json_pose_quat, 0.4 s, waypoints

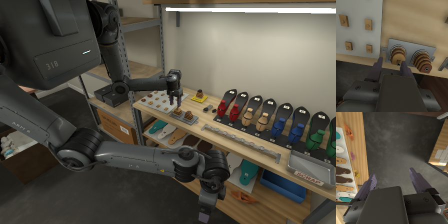R 584 -89 115, 0 0 -100, 0 -100 0, 94. L 265 501 92, 0 1 -100, 96 -27 0, 51. Base. Camera 577 -374 699, -32 75 -59, 93 36 -4
{"right": {"position": [0.584, -0.089, 0.115], "rotation": [0.000, -1.000, 0.000, 0.000], "gripper": 0.094}, "left": {"position": [0.265, 0.501, 0.092], "rotation": [0.003, -0.797, -0.603, -0.003], "gripper": 0.051}, "base": [0.000, 0.000, 0.000]}

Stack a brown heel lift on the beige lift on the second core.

{"right": {"position": [0.584, -0.090, 0.115]}, "left": {"position": [0.137, 0.571, 0.080], "rotation": [-0.002, -0.792, -0.611, 0.000]}}
